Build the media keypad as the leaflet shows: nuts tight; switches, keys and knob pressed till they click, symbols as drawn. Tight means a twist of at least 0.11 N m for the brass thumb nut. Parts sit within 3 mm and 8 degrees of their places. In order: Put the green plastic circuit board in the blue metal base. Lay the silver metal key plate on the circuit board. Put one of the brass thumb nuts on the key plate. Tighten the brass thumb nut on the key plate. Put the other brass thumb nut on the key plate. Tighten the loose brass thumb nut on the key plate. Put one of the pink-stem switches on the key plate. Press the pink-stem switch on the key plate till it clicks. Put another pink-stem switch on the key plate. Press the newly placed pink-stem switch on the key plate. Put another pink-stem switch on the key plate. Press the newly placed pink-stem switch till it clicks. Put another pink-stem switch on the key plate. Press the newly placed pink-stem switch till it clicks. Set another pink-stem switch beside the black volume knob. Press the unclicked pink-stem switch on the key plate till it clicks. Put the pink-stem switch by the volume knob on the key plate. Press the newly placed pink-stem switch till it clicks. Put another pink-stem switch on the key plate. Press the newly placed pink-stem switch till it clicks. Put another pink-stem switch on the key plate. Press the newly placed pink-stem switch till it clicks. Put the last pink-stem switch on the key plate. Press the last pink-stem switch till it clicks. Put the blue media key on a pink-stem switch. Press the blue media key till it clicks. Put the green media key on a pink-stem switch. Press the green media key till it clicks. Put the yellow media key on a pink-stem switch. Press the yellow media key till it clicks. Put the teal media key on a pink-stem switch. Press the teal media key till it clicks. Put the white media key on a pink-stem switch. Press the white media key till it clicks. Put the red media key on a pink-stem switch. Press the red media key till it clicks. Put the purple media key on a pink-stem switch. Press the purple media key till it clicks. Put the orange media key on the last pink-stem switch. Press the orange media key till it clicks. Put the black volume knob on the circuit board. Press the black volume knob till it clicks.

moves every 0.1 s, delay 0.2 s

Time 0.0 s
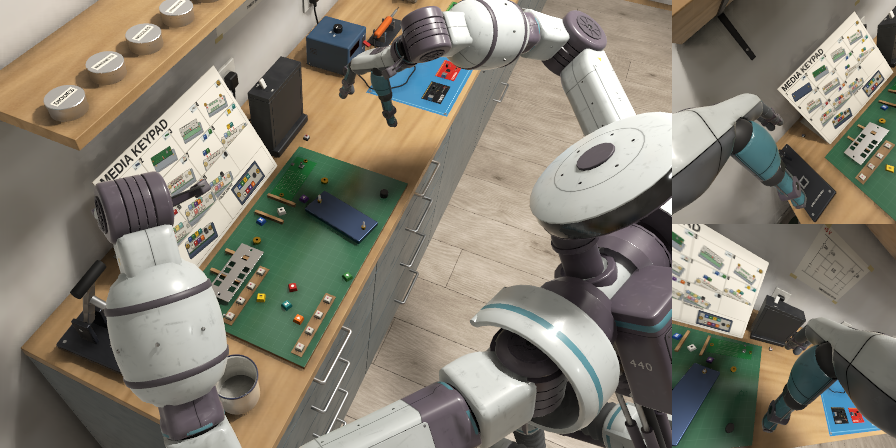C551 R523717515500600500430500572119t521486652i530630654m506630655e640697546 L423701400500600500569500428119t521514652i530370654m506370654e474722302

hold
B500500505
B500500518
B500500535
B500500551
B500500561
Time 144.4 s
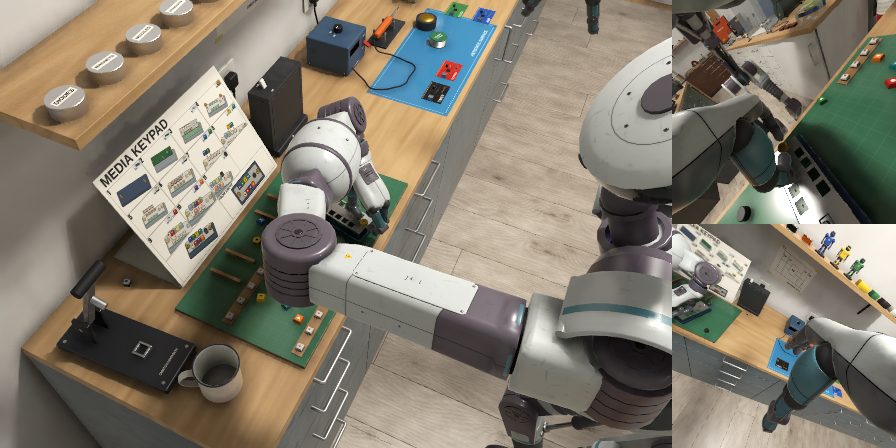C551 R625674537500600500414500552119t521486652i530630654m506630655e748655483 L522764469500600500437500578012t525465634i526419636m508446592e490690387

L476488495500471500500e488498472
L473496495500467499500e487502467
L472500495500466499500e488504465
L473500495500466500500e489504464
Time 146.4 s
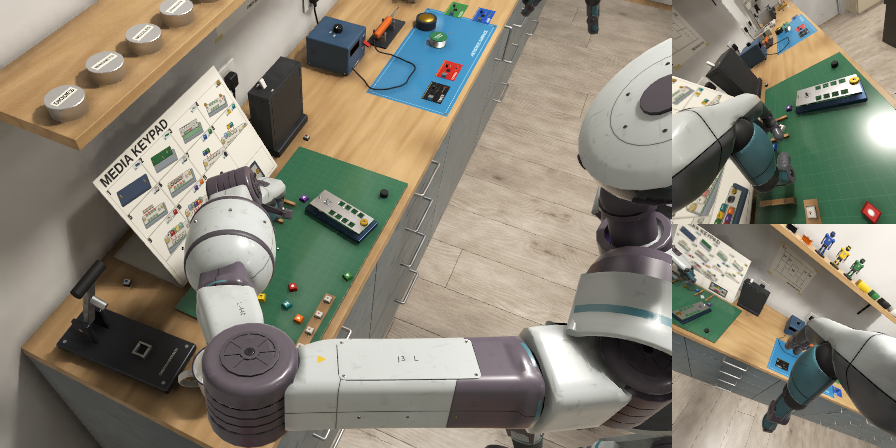C551 R625674537500600500414500552119t521486652i530630654m506630655e748655483 L469756460500600499485499401012t525465634i526419636m508446593e478673327

L480511496500474501500e501495500
L484522497500480502500e498512503
L489525498500488502500e498513504
L497525498500495501500e498513505
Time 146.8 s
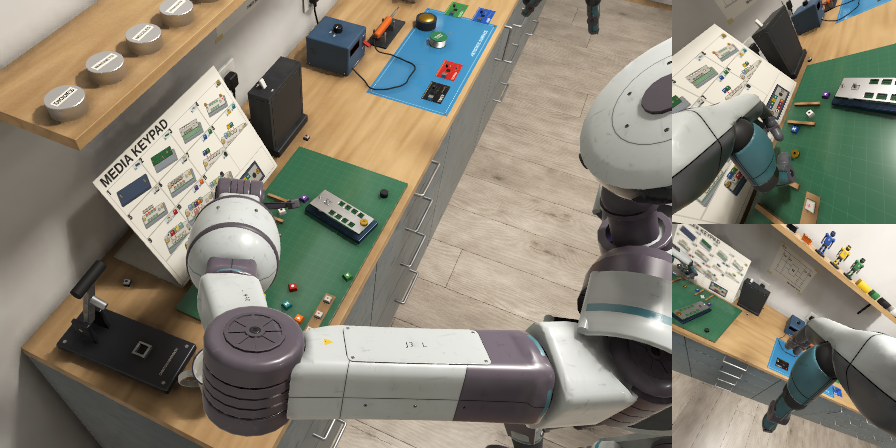C551 R625674537500600500414500551119t521486652i530630654m506630655e748654483 L459758458501600500529500404012t525465634i526419636m508446593e479664327

L499509501
hold
hold
L500500501
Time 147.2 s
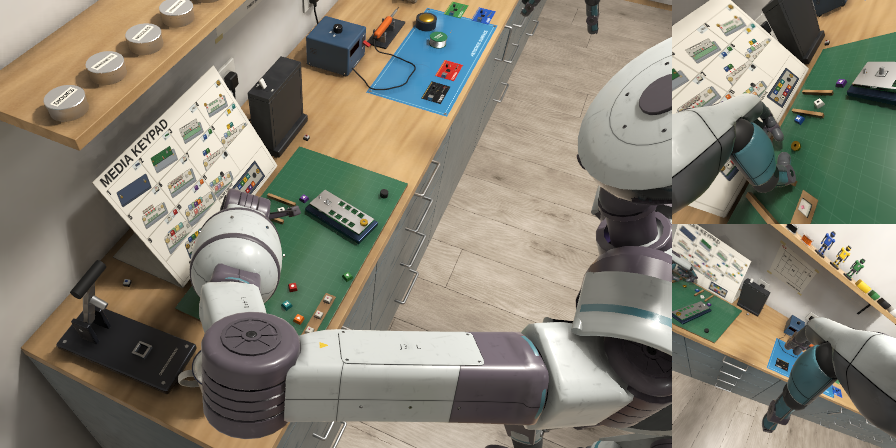C551 R624674537500600500414500552119t521486652i530630654m506630655e748655483 L456767458500600500540500408012t525465634i526419636m508446593e478668328

hold
hold
hold
hold
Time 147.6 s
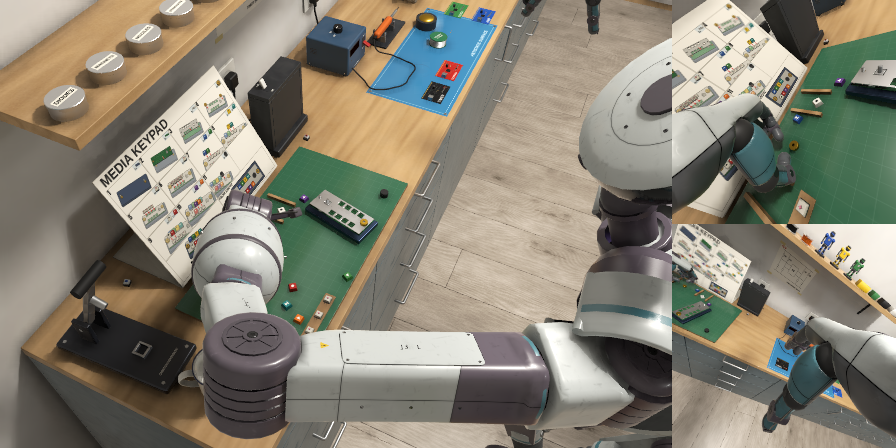C551 R625674537500600500414500552119t521486652i530630654m506630655e748655483 L456767458500600501539501408012t525465634i526419636m508446593e478669328

L502503501
L505506503
L507509506
L508511507
L506511504
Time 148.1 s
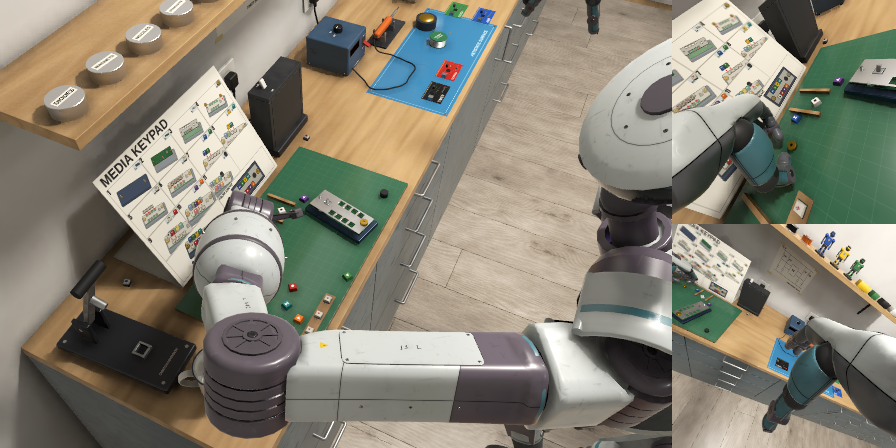C551 R625674537500600500414500552119t521486652i530630654m506630655e748655483 L457768459499600501539501408012t525465634i526419636m508446593e478669329

L502509501
L500505500
hold
hold
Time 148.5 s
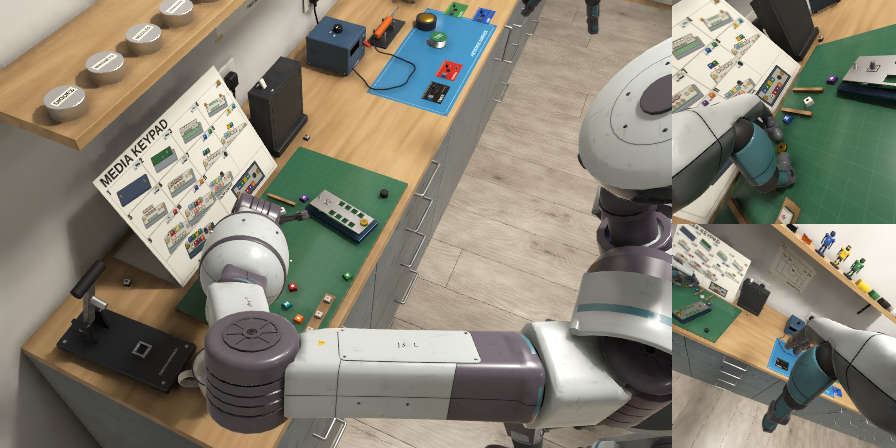C551 R625674537500600500414500552119t521486652i530630654m506630655e748655483 L459772461499600501539501408012t525465634i526419635m508446593e478672331

hold
L500501499t499498500i500503501
L500500499t499496500i500504501
Li501505500
Lt500497500i501506500
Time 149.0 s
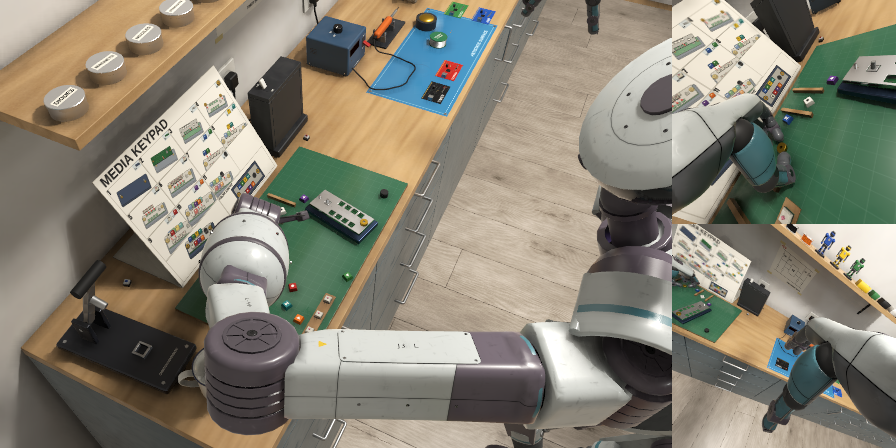C551 R625674537500600500414500552119t521486652i530630654m506630655e748655483 L459772461499600501539501408011t524464634i526420635m508446593e478672331

Li501505500
Lt500498500i500505500
Lt500502499i500501499
L500500500t500500499i500502499m500500499
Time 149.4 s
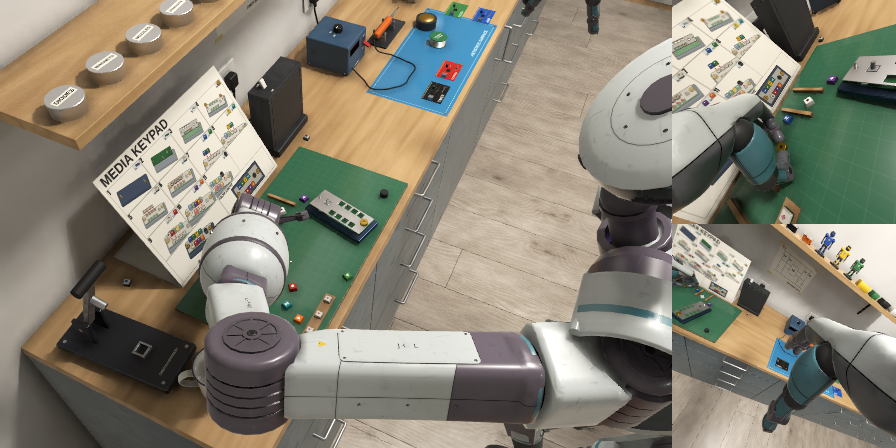C551 R625674537500600500414500552119t521486652i530630654m506630655e748655483 L459772461499600501539501408005t524461634i527425636m508446593e478672331

L500496500t501498498i501503498m501501496
L500490500e501490499
L500480500t500496499i500503499m500500496
L501473501m500500496
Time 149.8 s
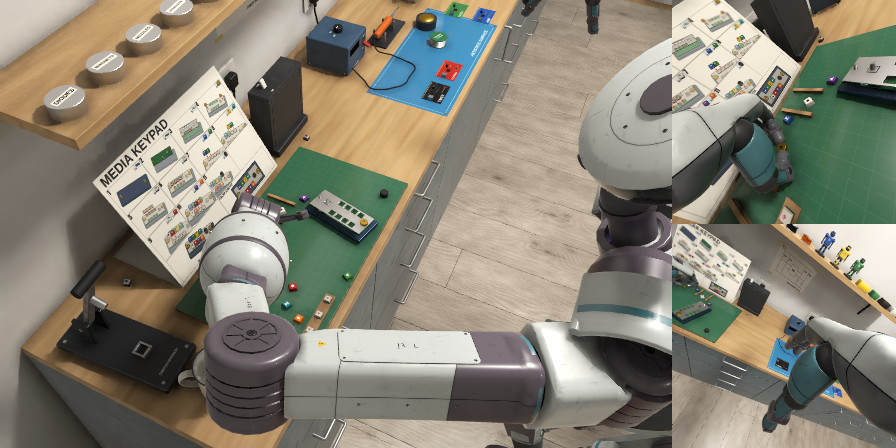C551 R624674537500600500414500552119t521486652i530630654m506630655e748655483 L459771461500600501539501408004t524461633i527427635m509446590e478672331

L504470503499502500500m500500496
L509471508499504500500m500500496e502483502
L522481518500509500500i501504499m500500496e501488514
L534491528500514500500e500496522
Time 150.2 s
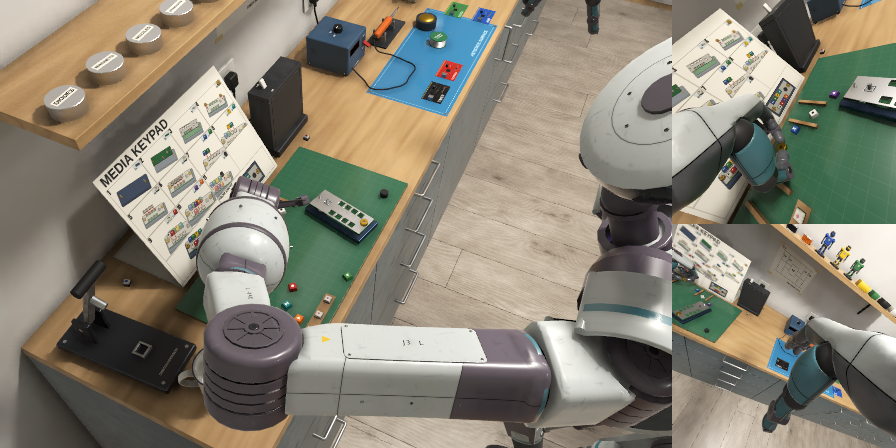C551 R625674537500600500414500552119t521486652i530630654m506630655e748654483 L460760461499600500538501407003t524460633i527427635m509446585e478666329

L540498533500516499500t501497499m500499498e500502529
L539497534500517500500e501502530
L540500533500517500500e501506531
L541504531500517499500e501512530
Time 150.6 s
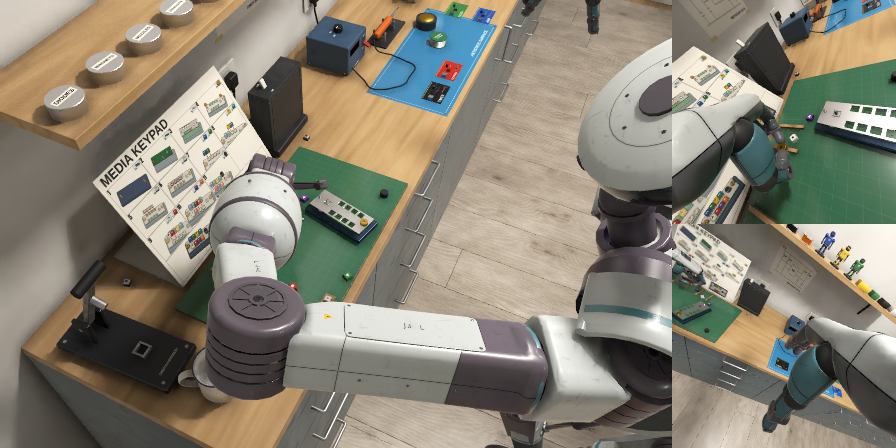C551 R625674537500600500414500552119t521486652i530630654m506630655e748655483 L475755473499600500518500402003t524460633i527427635m509446582e479663338

L537504530500516499500e502512530
L531506526500514500500e503511528
L521513516500508500500
L508512507501503500500
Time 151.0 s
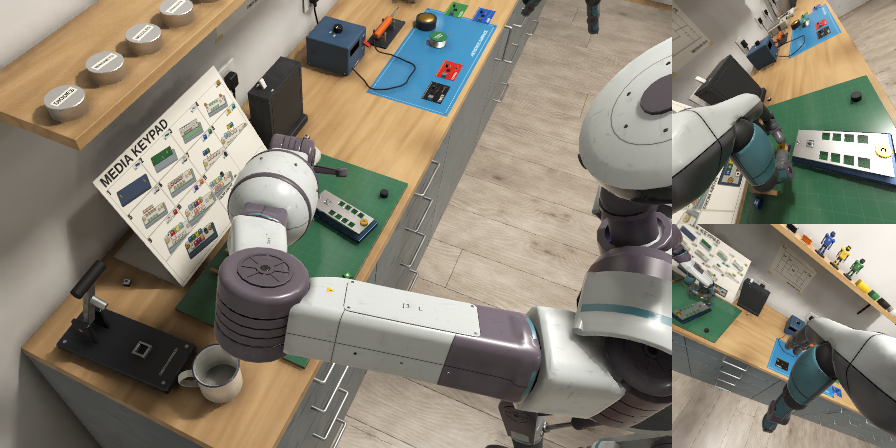C551 R625674537500600500414500552119t521486652i530630654m506630655e748655483 L491757487499600500493500400004t524460633i527427635m509445582e479666351

L502510500
hold
hold
hold
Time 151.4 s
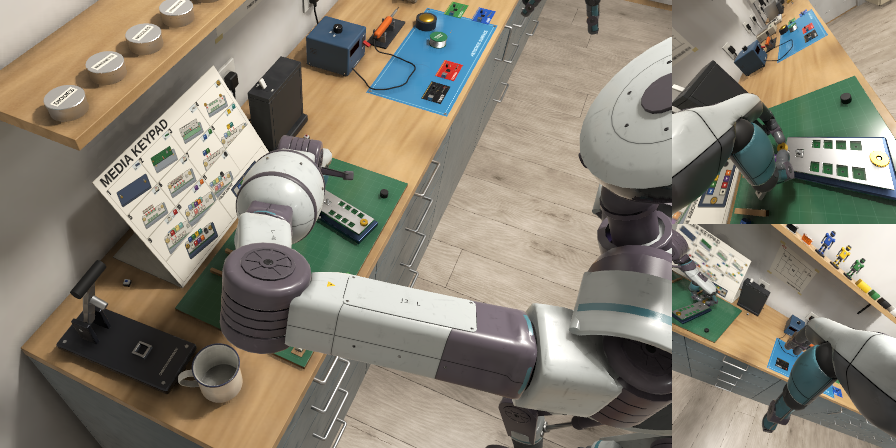C551 R624674537500600500414500551119t521486652i530630654m506630655e748654483 L495761489499600500488500401004t524460633i527427635m509445582e480670357

hold
hold
hold
L501503500500501500500
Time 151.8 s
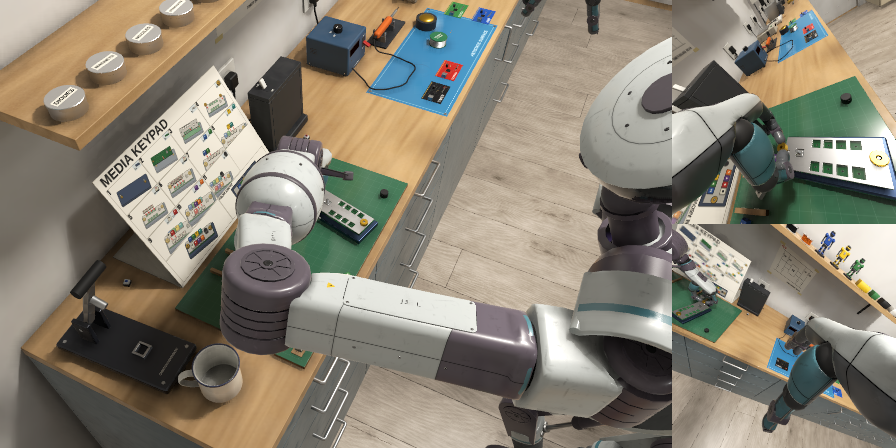C551 R625674537500600500414500552119t521486652i530630654m506630655e748654483 L495761489499600500488500401004t524460633i527427635m509445582e480670356

L502505500500502500500
L501507500
L500506501
hold
hold
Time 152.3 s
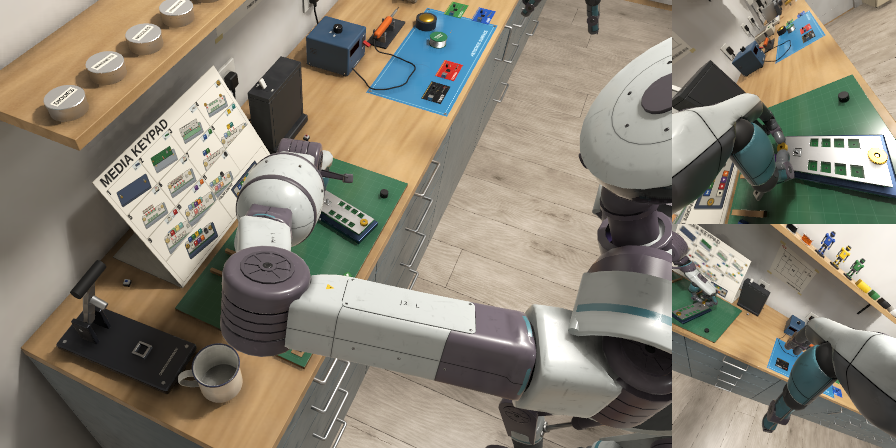C551 R625674537500600500414500552119t521486652i530630654m506630655e748654483 L495763489499600500487500401003t524460633i527428635m509445582e480672356

hold
L499499500
L499496500
L500494500
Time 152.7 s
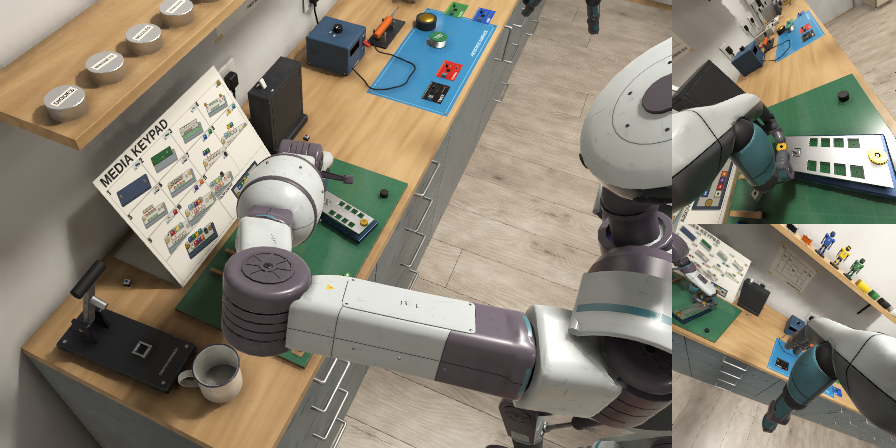C551 R625674537500600500414500552119t521486652i530630654m506630655e748654483 L496764490499600500487500401003t524460633i527428635m509445582e480673357

L500494499
L500496500
hold
hold
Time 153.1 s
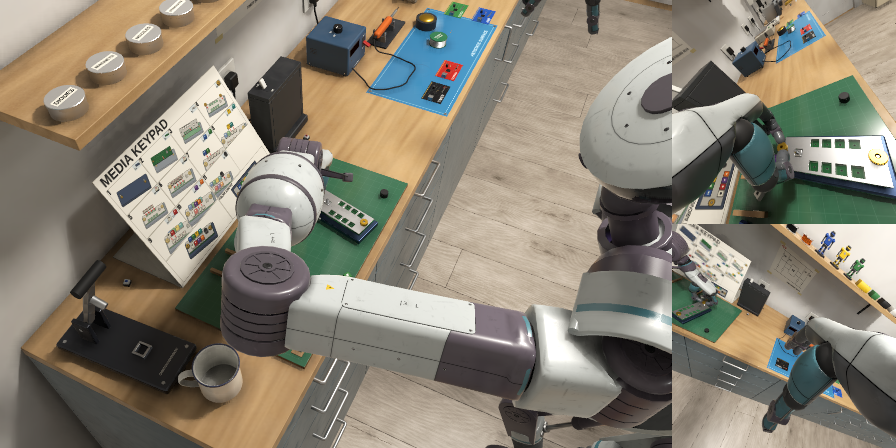C551 R625674537500600500414500552119t521486652i530630654m506630655e748654483 L495762489499600500487500401003t524460633i527428635m509445582e480672356

hold
hold
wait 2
L500500499503501497500
L499501499505501495500
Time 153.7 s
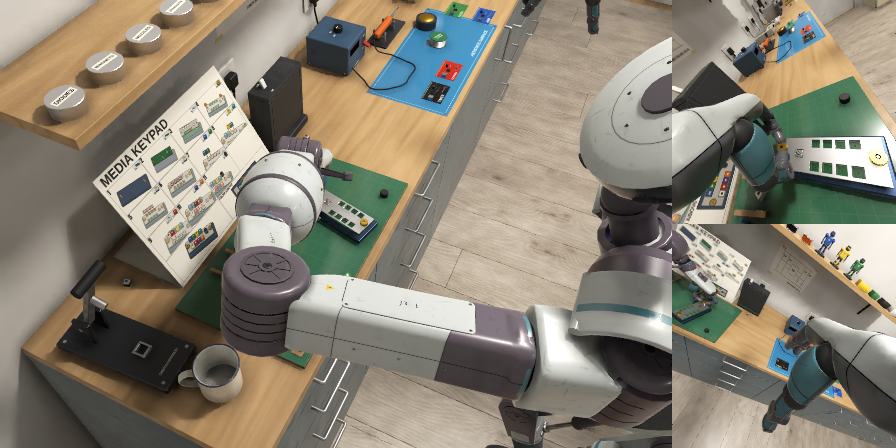C551 R625674537500600500414500552119t521486652i530630654m506630655e748654483 L495762490499600500487500401003t524460633i527428635m509445582e480672356

L498503498504501495500e498513491
L498504499503501496500
L499505500
L501506500501500499500
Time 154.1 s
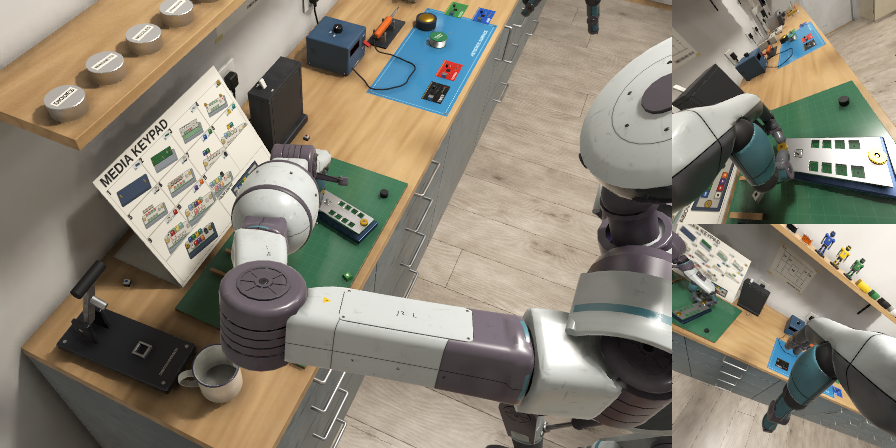C551 R624674537500600500414500551119t521486652i530630654m506630655e748654483 L495762489505600505485506401003t524460633i527428635m509445582e479676353

hold
hold
hold
L500501501496507504500t500496499i500504498m500499499
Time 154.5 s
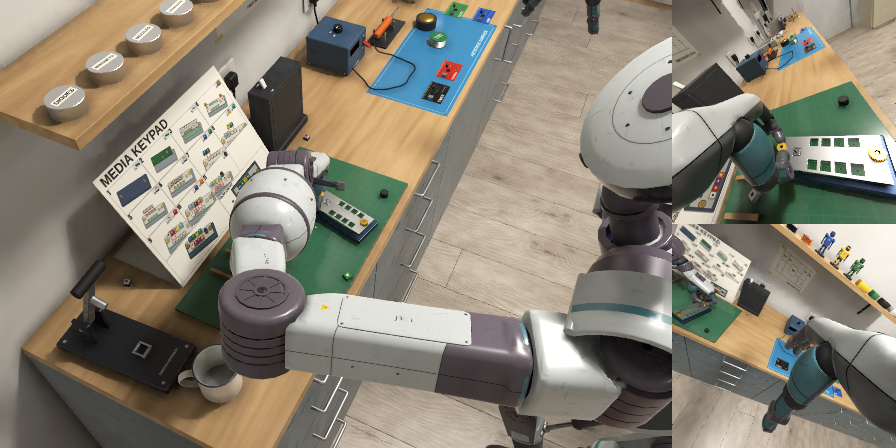C551 R625674537500600500414500552119t521486652i530630654m506630655e748654483 L495764489507600507485508401003t524460633i527428635m509445582e479679352

L500501501493516507500t500495499i500505497m500499498
L501501502495524506500i501506497e503527513
L501500501498529502500t501494498m500500498
L500501500499532500500
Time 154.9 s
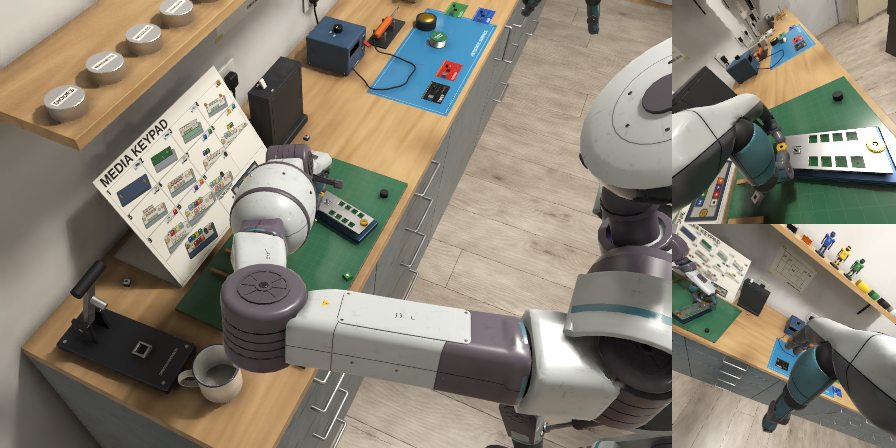C551 R625674537500600500414500552119t521486652i530630654m506630655e748654483 L495764489502600502474502403004t524460633i527428635m509445581e479680355

L500500501500534500500
L501501501500535499500
L501500501499536499500e511511535
L501500501499536500500
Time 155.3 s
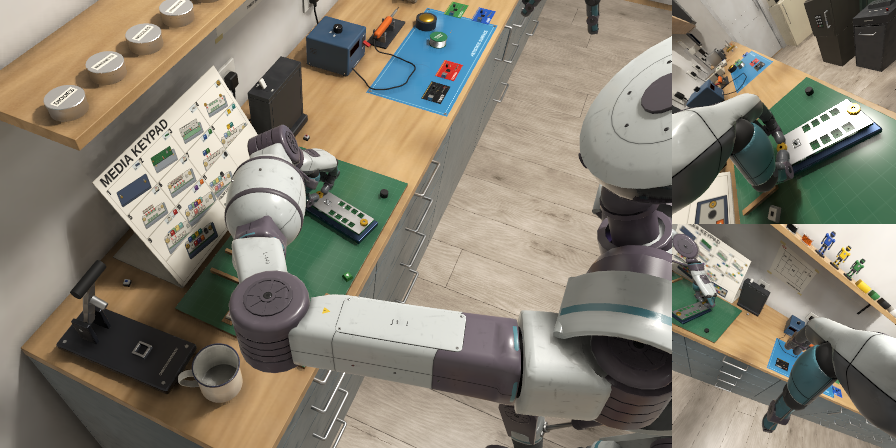C551 R624674537500600500414500552119t521486652i530630654m506630655e748654483 L495764490499600500433500426003t524460633i527428635m509445579e482694362

L501500501499535501500
L501499500499529500500e514497535
L501499500498521500500
L501499500498512501500
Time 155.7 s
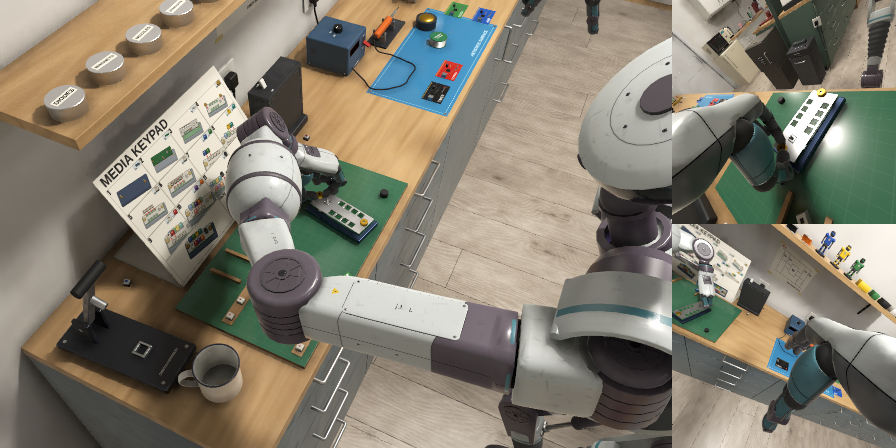C551 R624674537500600500414500552119t521486652i530630654m506630655e748655483 L496764490500600501405501470003t524460634i527428635m509445579e487699377

L501500500499505501500
hold
hold
Lt500495498
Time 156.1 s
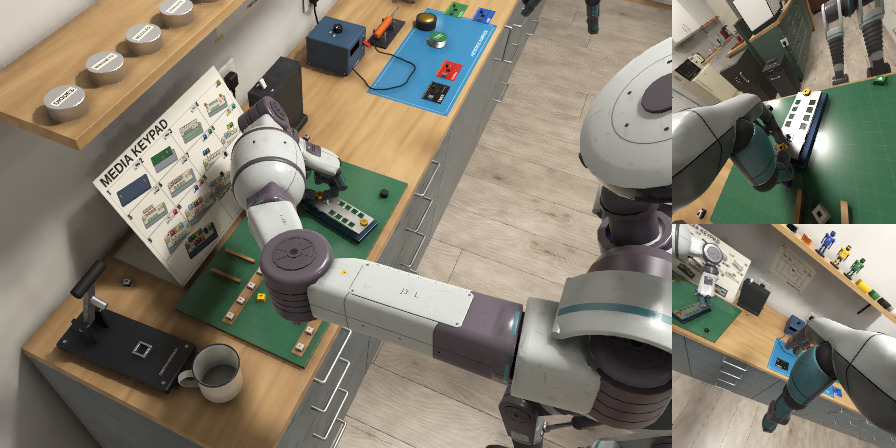C551 R625674537500600500414500551119t521486652i530630654m506630655e748654483 L496764490501600500400501491003t524460634i527428635m509445579e490697384

Lt500498499i500502499
Lt500501500i500499500
hold
Li500499500
Lt500501500i500499500
Lt500502500i500498500
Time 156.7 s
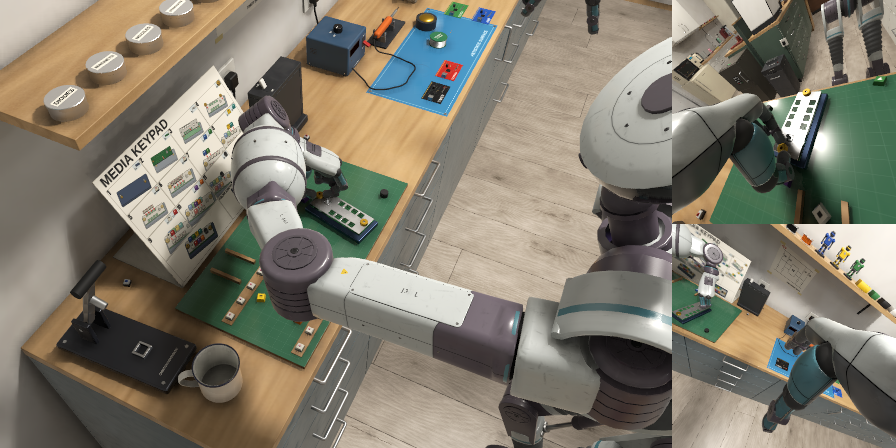C551 R625674537500600500414500552119t521486652i530630654m506630655e748654483 L496764490500600500400500491006t524462634i527427635m509445579e490697385

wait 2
Lt500500499i499498500m500501503
L499500500500499500500t500498499i499498500m500500507
L499500500500491500500m500502509
L499500500500479500500t500498500i500499500m500501509
L498500499500466500500m500500506e484498461
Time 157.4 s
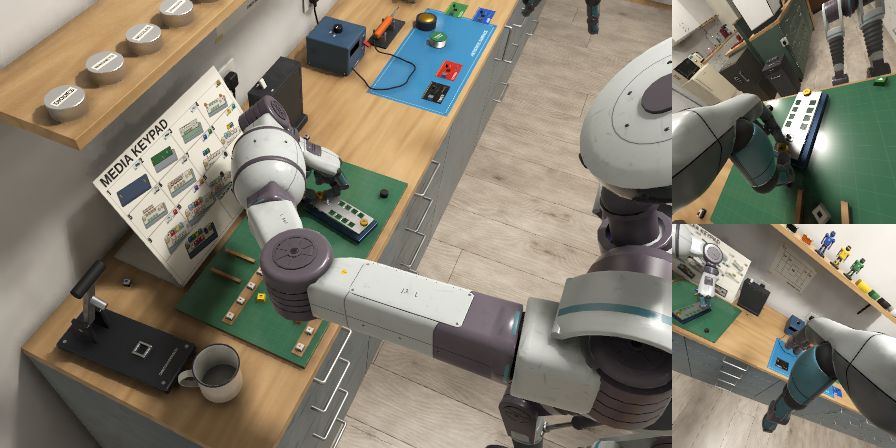C551 R625674537500600500414500552119t521486652i530630654m506630655e748654483 L496764490500600500401500489008t524463633i526424635m509445583e490697385

L498500498501456500500t500498500
L498499498501454500500e483488450
L499498498502458500500m500500501e486475460
L499498499502461500500
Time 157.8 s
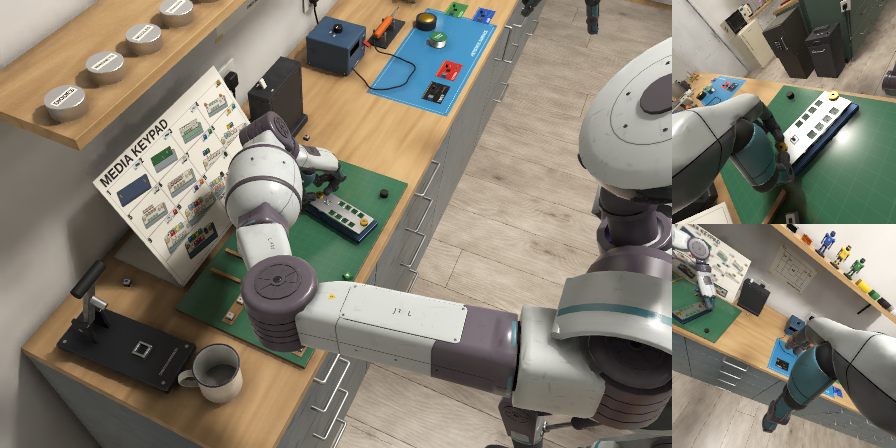C551 R624674537500600500414500551119t521486652i530630654m506630655e748655483 L495764490500600499420499440007t524462633i526423635m509446591e484697371

L500500499501465500500e493468478
L500500499501471500500
L499499499502474500500e499464495
L499500499502475500500
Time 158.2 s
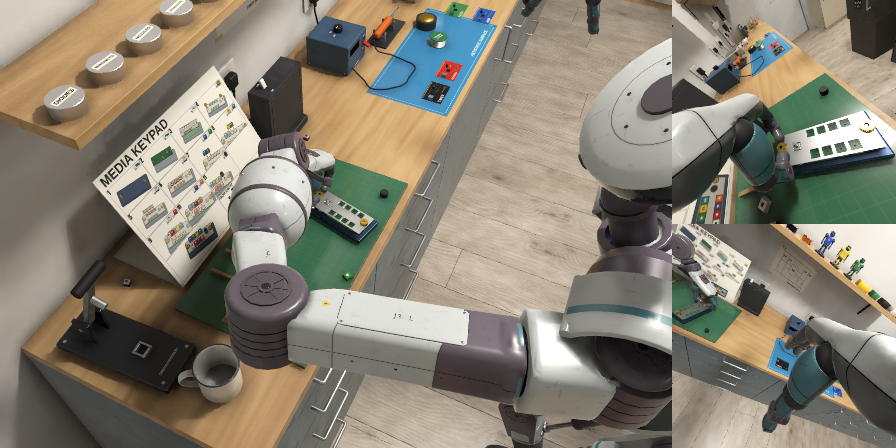C551 R625674537500600500414500552119t521486652i530630654m506630655e748655483 L495764490500600498464498407007t524461633i526423635m509446592e480684358

L500499499501475501500e501478499
L501501498500474500500e499502495
L500500499500476500500
L499500500501486501500
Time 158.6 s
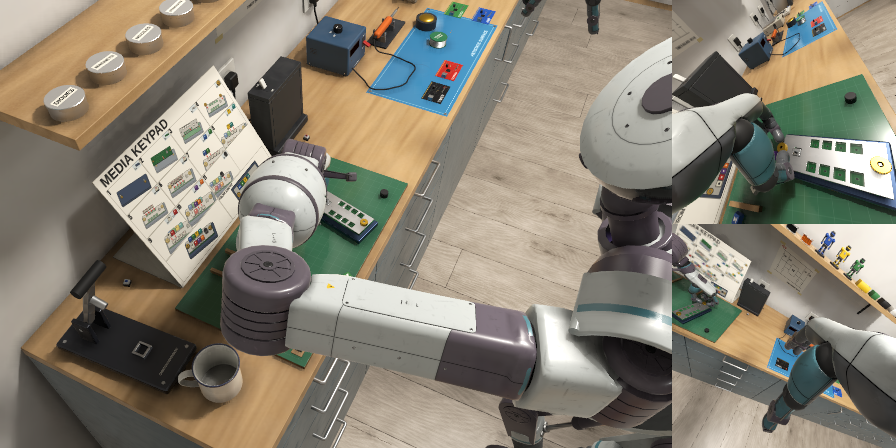C551 R625674537500600500414500552119t521486652i530630654m506630655e748654483 L495764489500600499500499400006t524461633i526423635m509446592e480672357

Lm500500501
L500501500500499501500
hold
Lt500501500
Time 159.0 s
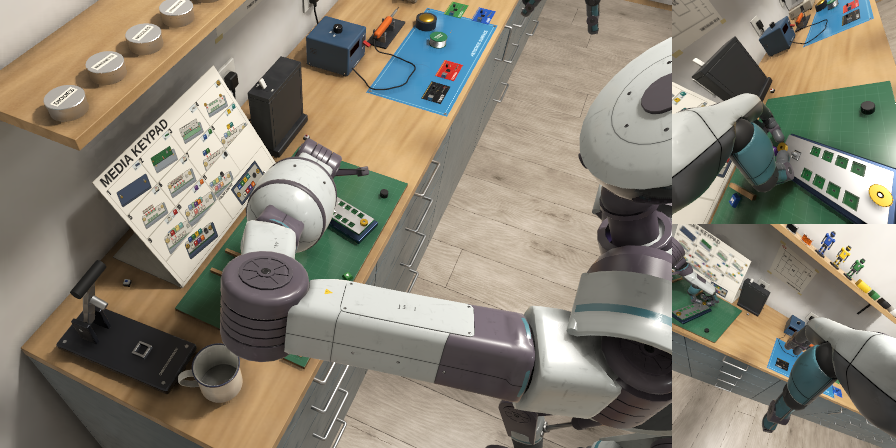C551 R625674537500600500414500552119t521486652i530630654m506630655e748654483 L495764489500600500518500402006t524461633i526423635m509446592e480673355

Li500502500
Li500505500
hold
L500500500500501500500i500505500
L500500500500503500500t500498499i500501499
L500500499500508500500t501496499i501502499m500500498
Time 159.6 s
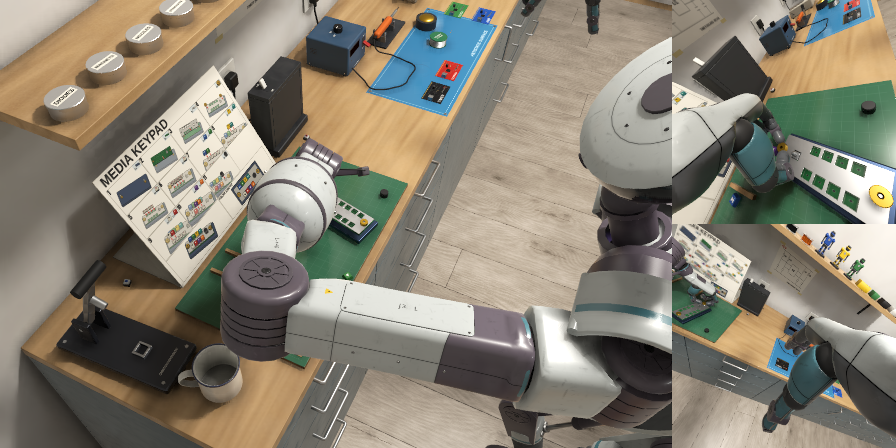C551 R625674537500600500414500552119t521486652i530630654m506630655e748654483 L495764489500600500519500402005t524462633i527426635m509446592e480673356

L500500499500515500500t501494498i501504497m500501496
L500500500500521500500
L500500501500524499500t500495498i501506497m500500496
L501500501500526499500m500500496e499535499
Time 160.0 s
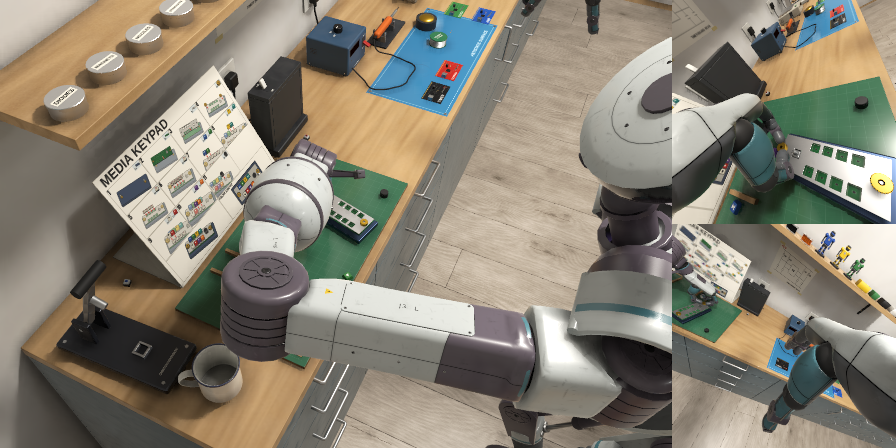C551 R625674537500600500414500552119t521486652i530630654m506630655e748654483 L495764489499600500506500400003t524459633i527426635m509446591e480673355

L501500501500528499500m500500496e501553500
L501500501500530499500m500500496e504553506
L501500501500533500500i501505498m500500496
L502500501500536500500
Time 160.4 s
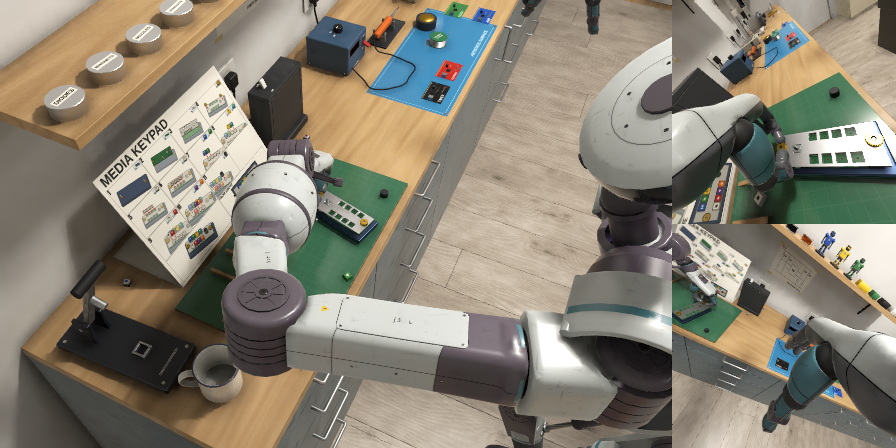C551 R625674537500600500414500551119t521486652i530630654m506630655e748655483 L495764489500600500468500405002t524459633i527427635m509446586e479687355

L502500501499537500500t501496499m500499497
L502501501499537500500e512508538
L502500501499537500500
L502500501499536501500m500499498
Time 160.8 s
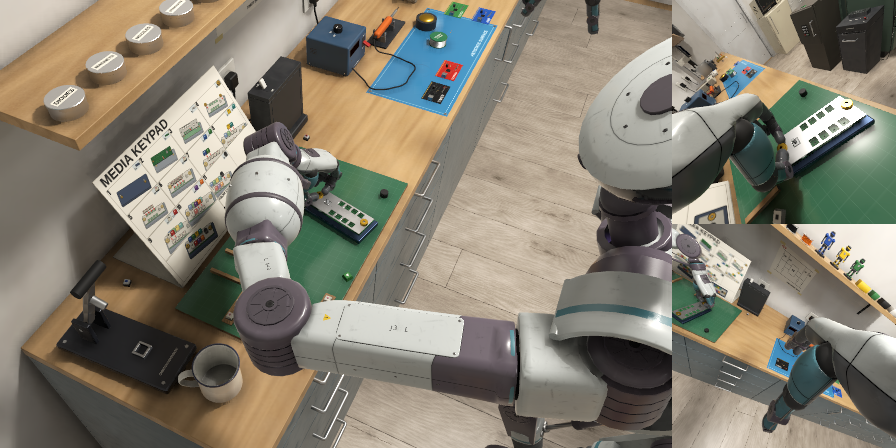C551 R625674537500600500414500552119t521486652i530630654m506630655e748655483 L495764490500600501425501433002t524459633i527427635m509446581e483700364

L502500501499530501500e513496537
L502500500498523501500
L501500500498514501500
hold
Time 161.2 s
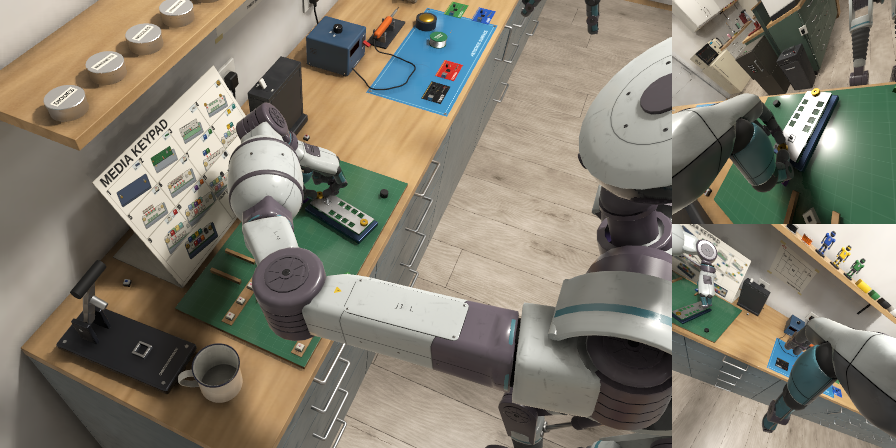C551 R624674537500600500414500552119t521486652i530630654m506630655e748654483 L496764490501600502402501479003t524460633i527428635m509445579e488701380

hold
hold
Lt500498499i500501499
Lt500501500i500499500
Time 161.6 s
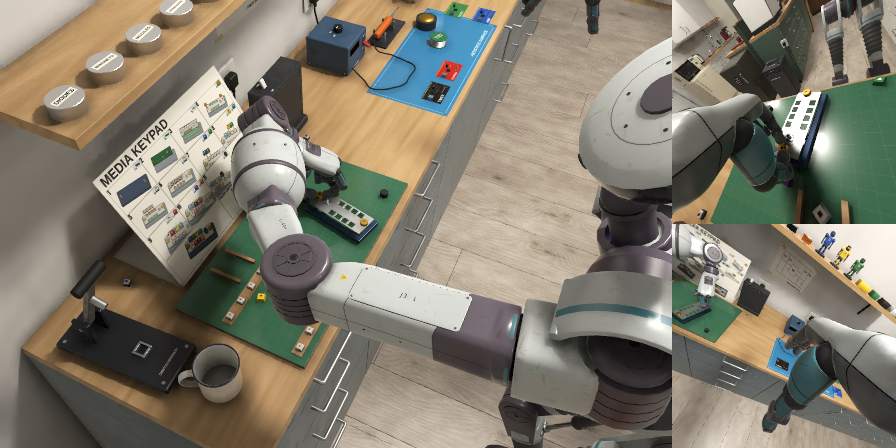C551 R624674537500600500414500551119t521486652i530630654m506630655e748655483 L496764490501600500400501491003t524460633i527428635m509445579e490700384

hold
Lt500501500i500499500
Lt500501500i500499500
Lt500502500i500498500
hold
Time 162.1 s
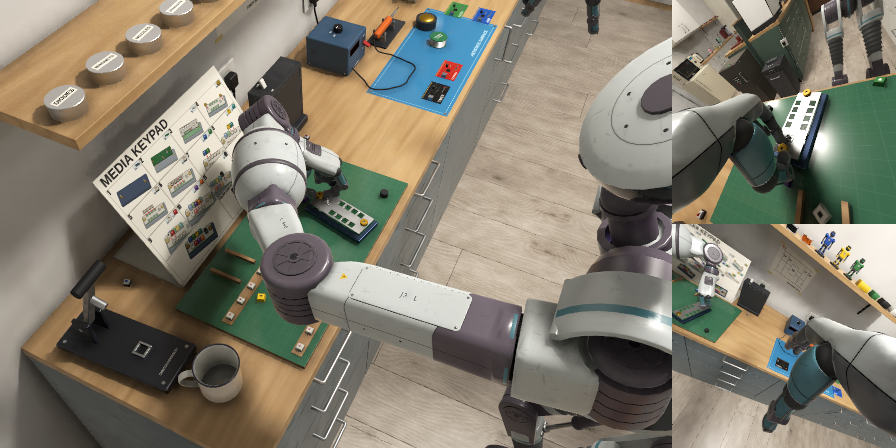C551 R625674537500600500414500552119t521486652i530630654m506630655e748655483 L496764490500600500400500491007t524463633i527426635m509445579e490700385

L500500500500499500500
L499500500500491500500i499498500m500501502
L499501500500479500500t500499500i499498500m500501507e490501476
L498501499500466500500t500498500m500502509
L497500498501456501500i500499500m500500508e482497450
L498499498501454500500t500497500
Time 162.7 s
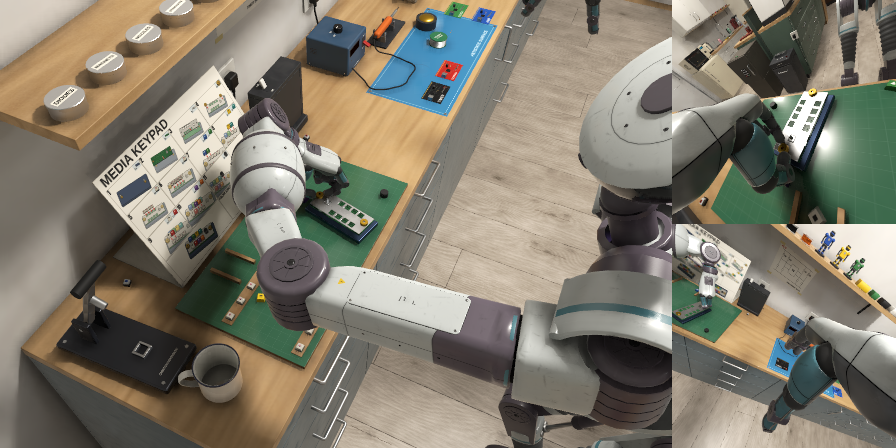C551 R625674537500600500414500552119t521486652i530630654m506630655e748655483 L496764490500600499403500476009t524464633i527424635m509446581e488700380

L499498498502458499500e486482458
L500500499502461500500t500499500m500500502e488473466
L499499499502465500500
L500500499502469500500e494472483
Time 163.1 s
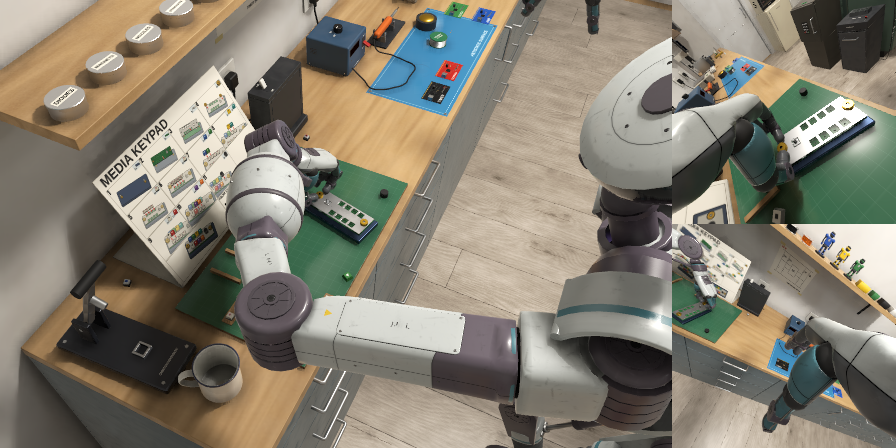C551 R624674536500600500414500552119t521486652i530630654m506630655e748654483 L495764490500600498436499423006t524461633i527423635m509446589e482696362

L500500499501471500500
L501499499501471500500e498486491
L500500499501472500500e499505490
L500500499501472501500
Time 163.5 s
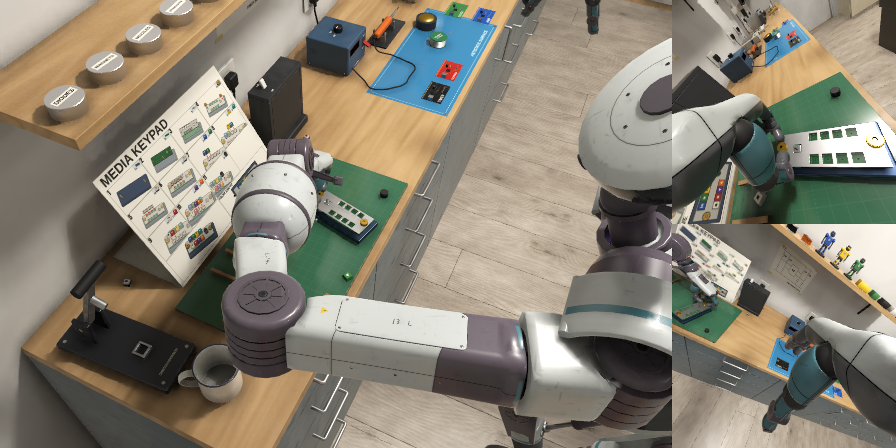C551 R624674537500600500414500551119t521486652i530630654m506630655e748655483 L495764489500600499479499402007t524461634i527423635m509446590e479683355

L499500499501480501500
hold
L500500500500498501500m500500501
hold
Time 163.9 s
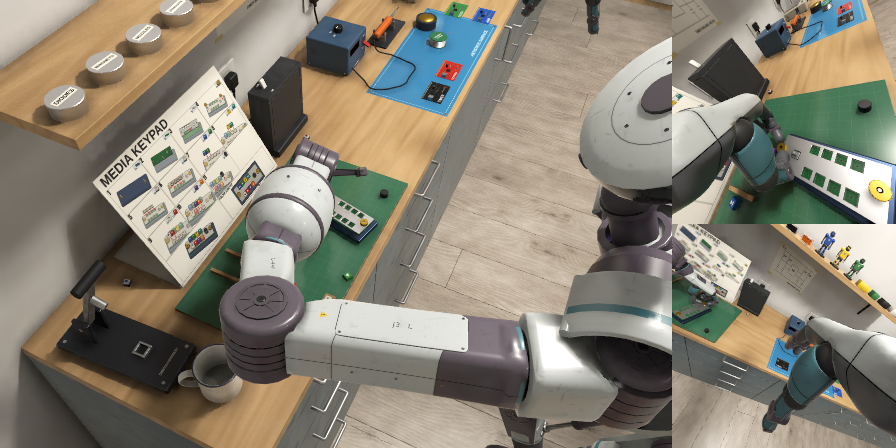C551 R625674537500600500414500552119t521486652i530630654m506630655e748654483 L495764489501600500517500401006t524461633i527423635m509446590e479684352

hold
Li500501500m500500502
Lt500496500i500504500
L500500500500501500500t500495500i500505500
L500501500500502500500t500500499i500505500
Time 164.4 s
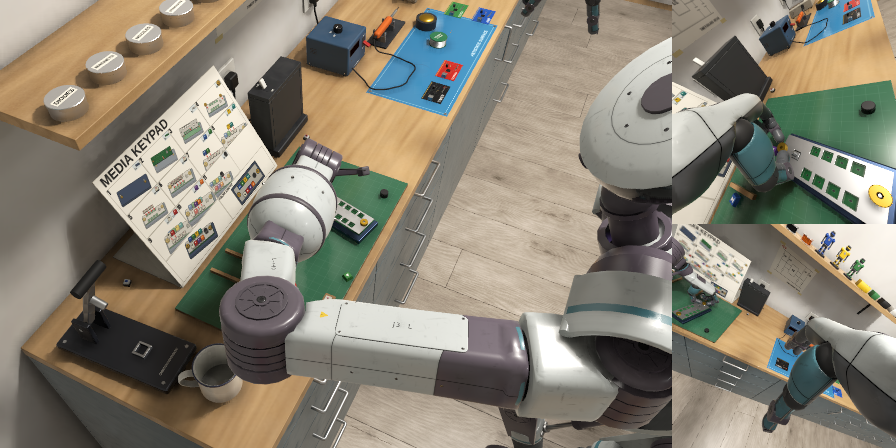C551 R625674537500600500414500552119t521486652i530630654m506630655e748654483 L495764489500600500519500402006t524461633i527423635m509446591e479684353

L500501500500508500500t500500499i500501499
L500501501499515500500t501498498i501502498m500500499
L500501501499521499500t501495498i501504497m500501496e500495503
L500500501500526499500t501494498i501505498
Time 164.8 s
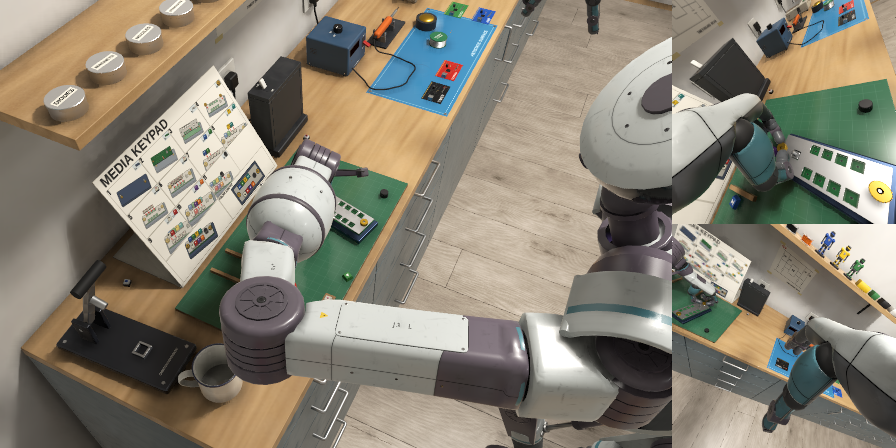C551 R625674537500600500414500552119t521486652i530630654m506630655e748654483 L495764489499600500513500401004t524460633i527426636m509446593e479684352

L500499501500528500500m500500496
L500499501500530499500m500500496e504533506
L501500502500531499500m500500496e507545510
L501501501500533499500i501505498m500500496
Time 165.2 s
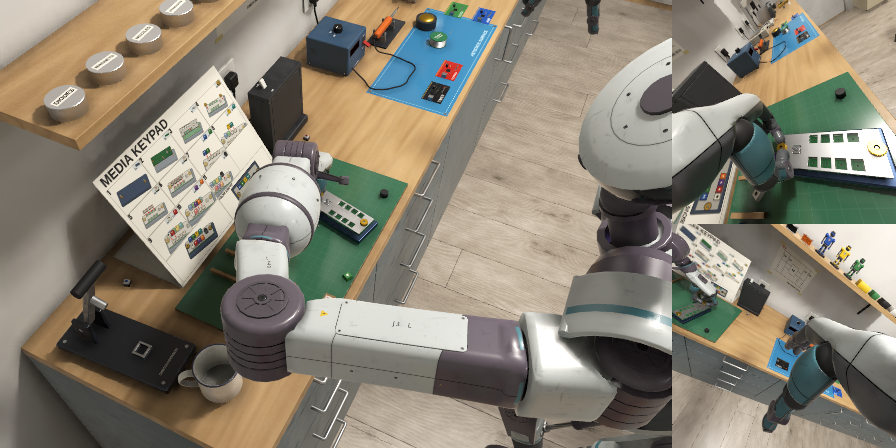C551 R625674537500600500414500552119t521486652i530630654m506630655e748655483 L495764489499600500477499403002t524459633i527426635m509447589e479686354

L501501501500536499500
L501500502499537500500m500500496
L502500501499537500500e512506539
L502500501499537500500
